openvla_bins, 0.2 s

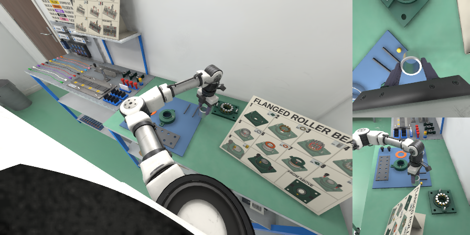R 161 -45 687, 0 65 76, 55 64 -54, 52. Base. Head 26 50. Camera 1437, 0 -64 -77

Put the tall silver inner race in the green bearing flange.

161 115 135 128 128 128 101 128 128 128 128 128
